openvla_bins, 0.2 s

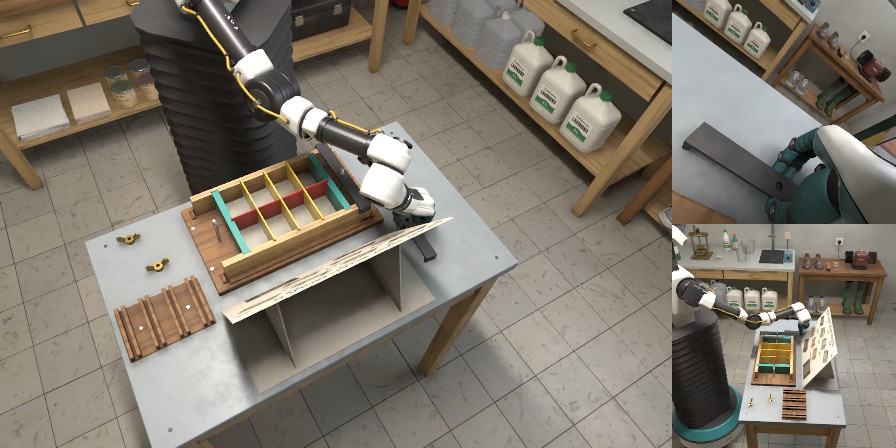R 172 -11 1160, -3 56 83, 90 -34 27, 26, tips 15 25 125, 24 66 126, 7 66 126, -10 40 66, -22 39 60. Base. Camera 970, 4 -56 -83

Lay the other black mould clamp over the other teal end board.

128 128 128 128 128 128 24 129 138 126 127 122 127 127 126 126 128 128 126 129 128 127 128 128 128
